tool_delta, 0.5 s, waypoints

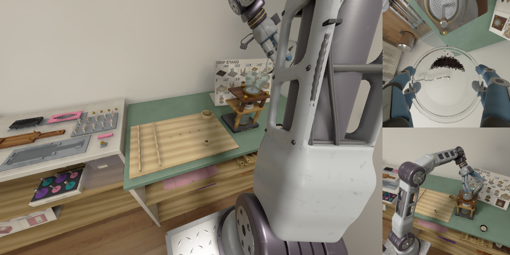R 352 138 578, 71 69 -15, 21 0 98, 121, tips 18 -70 147, 18 68 147, -18 63 147, -18 -64 147. Head -18 43. Camera 1313, 0 68 74, 100 0 0

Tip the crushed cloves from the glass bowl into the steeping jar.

R514501483500465500485t499545502i502429494m502431489r502565491 E499500
